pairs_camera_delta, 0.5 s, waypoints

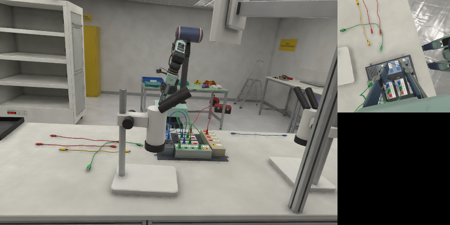R -44 -66 1314, -35 89 28, -6 -32 94, 36. Base. Camera 606, 8 -95 -31

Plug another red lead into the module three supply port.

position x=-190 y=+22 z=-10 rotation rx=-1.1 ry=-3.6 rz=+13.2 | base forward=+0 left=+0 turn_left=+0.0
